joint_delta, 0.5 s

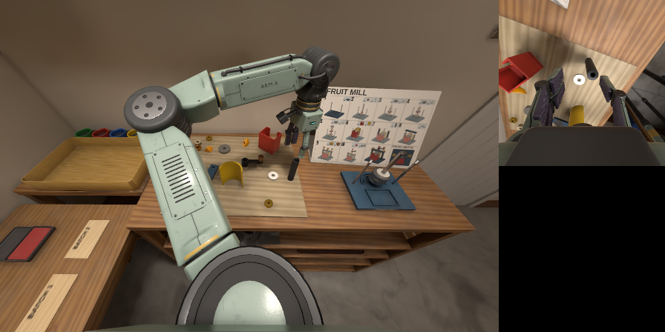R joints -36 109 78 105 -112 -96 0, 657 -158 958, -1 -1 -100, -95 -30 1, 62. Torso joints 611. Base. Head 0 49. Camera 234 0 1338, 66 0 -75, 0 -100 0

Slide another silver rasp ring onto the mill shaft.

R387464510451547477668503
